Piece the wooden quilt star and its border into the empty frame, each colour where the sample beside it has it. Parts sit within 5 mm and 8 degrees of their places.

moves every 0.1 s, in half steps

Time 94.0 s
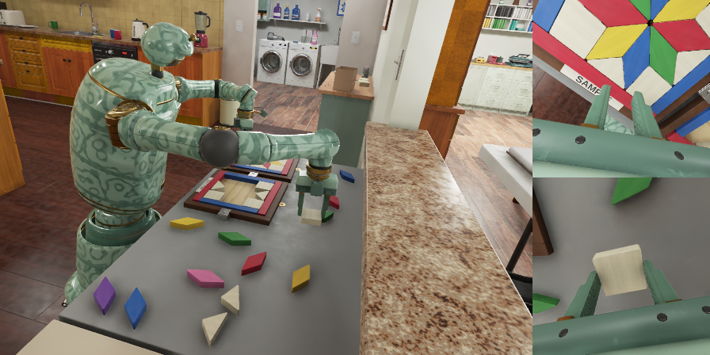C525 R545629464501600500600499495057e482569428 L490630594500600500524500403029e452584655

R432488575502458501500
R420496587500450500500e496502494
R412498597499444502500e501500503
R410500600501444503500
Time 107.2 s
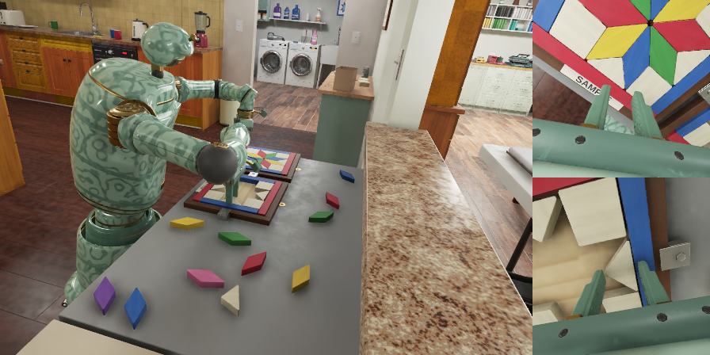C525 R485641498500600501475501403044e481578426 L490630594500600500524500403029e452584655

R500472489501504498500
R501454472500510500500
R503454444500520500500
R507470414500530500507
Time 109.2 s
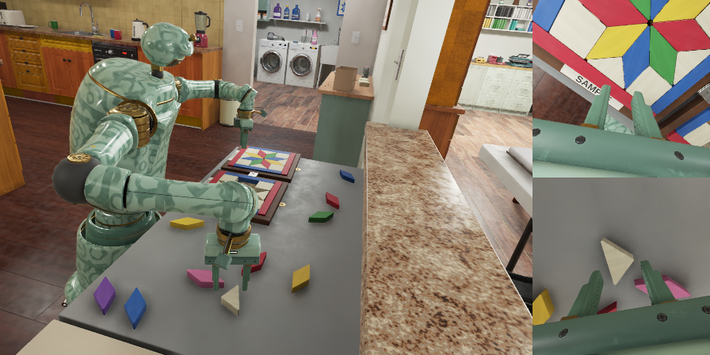C525 R495638393501600501401501489051e422576391 L490630594500600500524500403029e452584655

R500506496
hold
hold
R500502500
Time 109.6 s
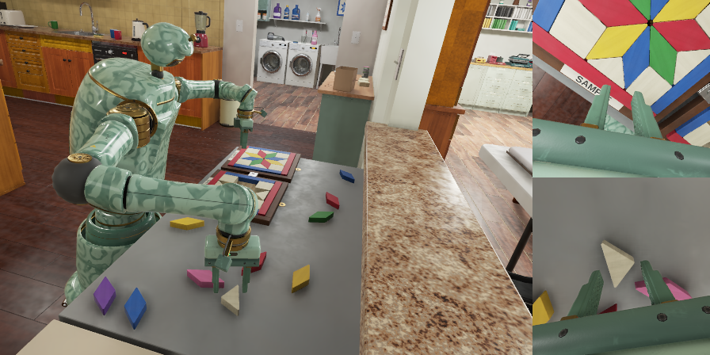C525 R495639392501600500401501489051e422577391 L490630594500600500524500403029e452584655

R498510499498500499500
R499518497
R499522497
R499522497
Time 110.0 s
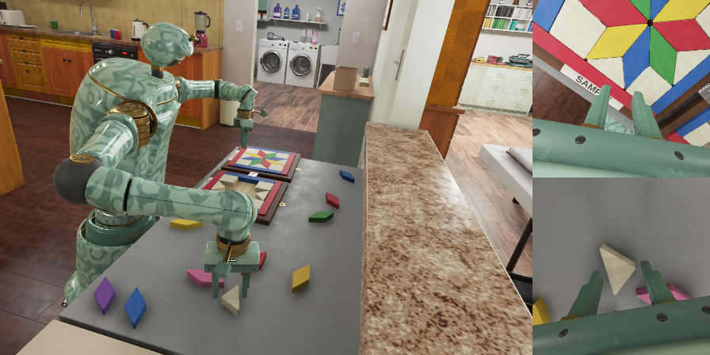C525 R495643392501600499401501489051e422577391 L490630594500600500524500403029e452584655

R498516499
R500506500498502499460
R500502500498500499460
R500500500500500500460
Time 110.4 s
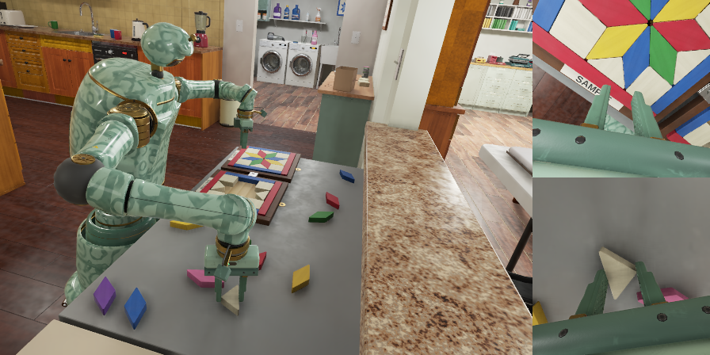C525 R495645392501600499401501489038e422577391 L490630594500600500524500403029e452584655

R498500499500500500490
R500498500500500500490
R499490502500500500490
R499478502
R499454502
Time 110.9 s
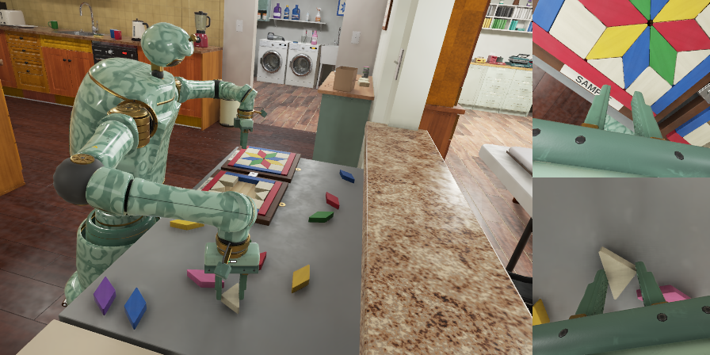C525 R495643392501600499401501489038e422577391 L490630594500600500524500403029e452584655

R499432506502498501500
R499434522502494501500
R499448543500490500500
R499472572500482500500
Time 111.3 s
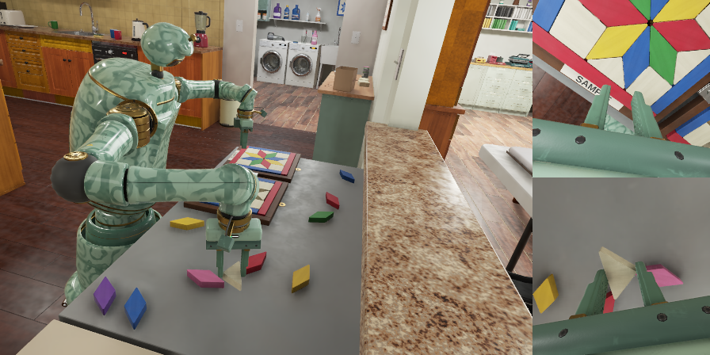C525 R495629397501600499401501485038e421576391 L490630594500600500524500403029e452584655

R501490597502476501500
R500498614501472503500
R501500623502468501500
R501500627502468501500
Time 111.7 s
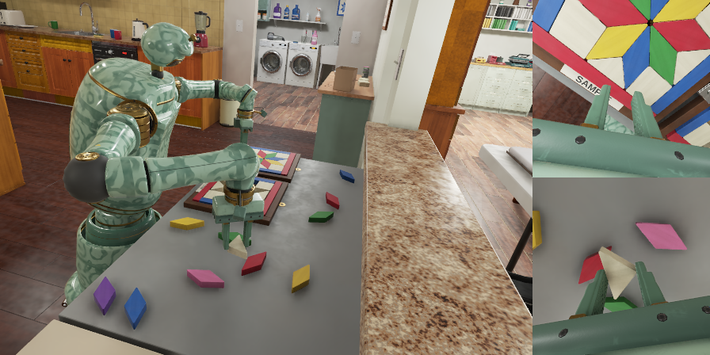C525 R495628421501600499407501465038e428576392 L490630594500600500524500403029e452584655

R499500626502468501500
R501500627502468501500e576498520
R501498627502468501500e586494529
R501498627500468500500e591494536
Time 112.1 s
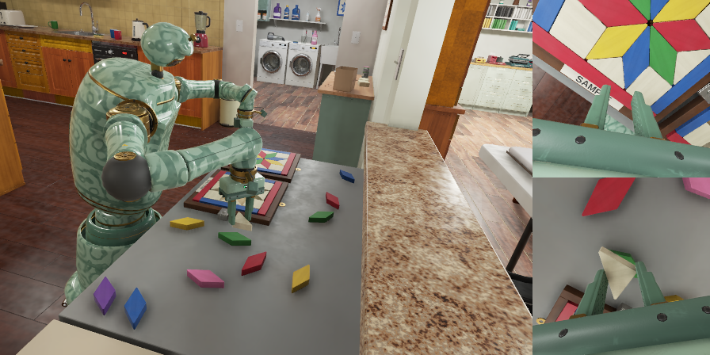C525 R495628449501600499418500443038e445575396 L490630594500600500524500403029e452584655

R501500627503468499500
R501500627502468501500
R501498627502468501500
R500500629502468501500
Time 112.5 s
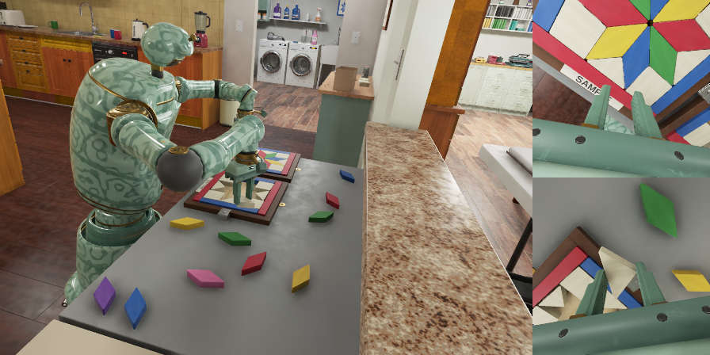C525 R495628476501600499434500425038e467575410 L490630594500600500524500403029e452584655

R500500629502468501500
R501500627503468499500
R501498627503468499500
R501498627503468499500
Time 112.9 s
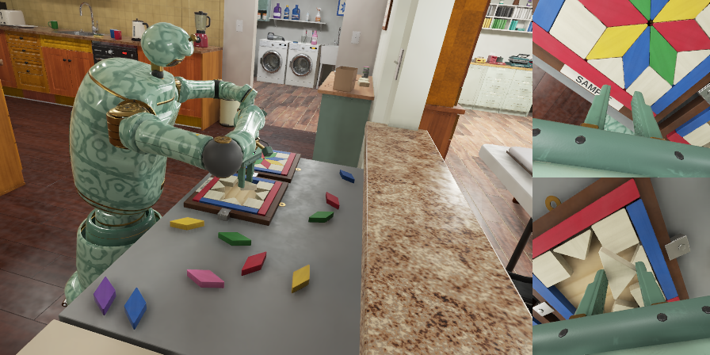C525 R495628505500600500455500411038e485576433 L490630594500600500524500403029e452584655

R502502625503470499500
R500514618502476501500
R500526605502480501500
R501536577501488498500
